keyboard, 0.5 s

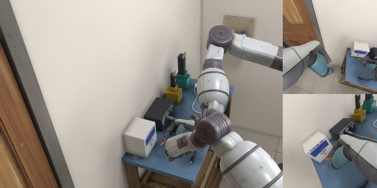R 9 1152 1123, -74 58 -32, -26 20 95, 0, tips 22 45 152, 24 72 154, 9 56 78. L 56 939 847, 11 91 41, 98 -16 10, 10, tips 22 -37 153, 23 -79 155, 8 -55 93. Base. Camera 1233, -6 61 79, 100 10 0

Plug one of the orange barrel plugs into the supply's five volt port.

R> d28 f4 w47 k5 e19 l1
